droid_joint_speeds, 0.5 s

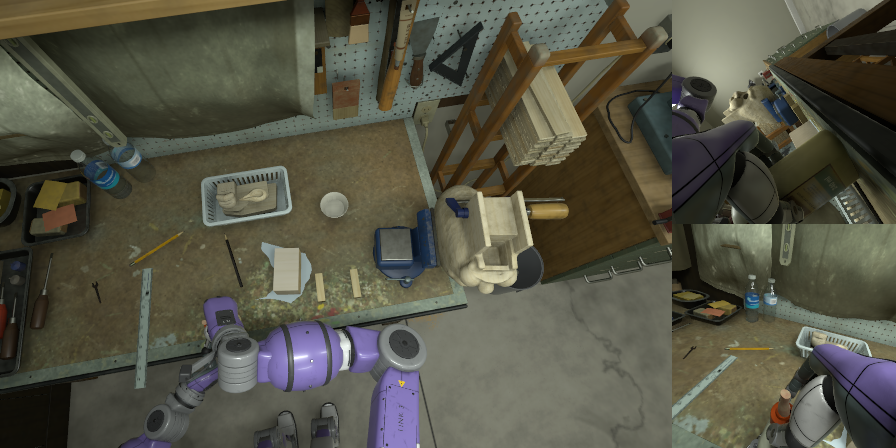R joints 64 25 -70 123 30 -84 91, 393 75 159, -2 42 -91, 100 3 -1, 13, tips 16 26 124, 15 65 125, 6 44 66, -10 42 58. L joints -3 37 -30 117 -42 6 -23, 386 66 81, 99 -14 -3, 14 99 0, 29, tips 16 -21 124, 22 -65 126, 5 -65 125, -12 -64 121. Torso joints 533. Camera 273 -194 983, 34 -5 -94, -17 -98 -1

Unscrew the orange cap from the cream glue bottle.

[0.31, -0.01, 0.00, -0.90, 1.86, 0.59, -2.46, 1.00, 0.001, 0.018, -0.005, 0.002, -0.015, -0.005, 0.000, 0.001, -0.006, 0.000, 0.002, -0.002, 0.00, 0.00, 0.00, 0.00, 0.00, 0.00, 0.00, 0.85, 0.000, 0.000, 0.000, 0.000, 0.000, 0.000, 0.000, 0.000, 0.000, 0.000, 0.000, 0.000, 0.000]
